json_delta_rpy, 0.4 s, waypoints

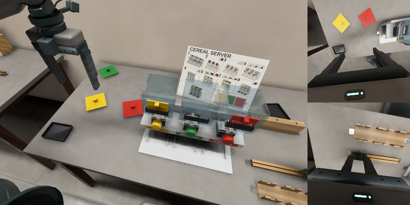R 430 -519 55, 4 0 -100, -1 100 0, 35. L 432 349 318, 0 0 -100, 1 -100 0, 114. Base. Camera 130 19 637, 64 16 -75, 24 -97 0

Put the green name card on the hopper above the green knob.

{"right": {"position": {"x": 0.1, "y": 0.0, "z": -0.2}, "rotation": {"roll": 0.1, "pitch": -0.6, "yaw": 0.0}, "grip": 0.00}, "left": {"position": {"x": -0.1, "y": 0.3, "z": -0.1}, "rotation": {"roll": -0.1, "pitch": -0.3, "yaw": 0.0}}, "base": {"forward": -0.3, "left": -0.1, "turn_left": 0.0}}
